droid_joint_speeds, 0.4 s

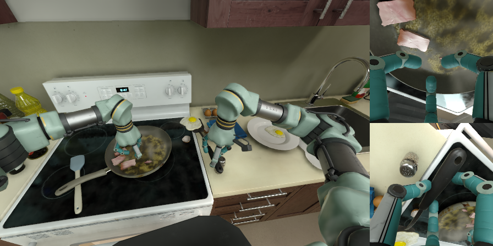R joints 72 51 -64 123 -135 127 118, 402 -226 200, -4 9 -100, 6 99 8, 44, tips 0 -8 145, 33 24 147, -32 24 148. L joints 89 20 -97 83 -121 98 -1, 554 85 138, 0 0 -100, 84 -54 0, 34, tips 0 25 133, 21 -12 133, -22 -13 132. Torso joints 463. Base. Head -15 40. Camera 110 -24 648, 74 -20 -65, -27 -96 0

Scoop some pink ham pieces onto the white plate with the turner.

[-0.47, 0.80, 0.34, 0.10, 0.24, -0.40, 0.24, 0.80, 0.000, 0.000, 0.000, 0.000, 0.000, 0.000, 0.000, 0.000, 0.000, -0.29, -0.15, 0.07, -0.08, -0.25, -0.07, 0.67, 0.76, 0.000, 0.000, 0.000, 0.000, 0.000, 0.000, 0.000, 0.000, 0.000, 0.002, 0.000, 0.000, 0.000, 0.00, 0.00]
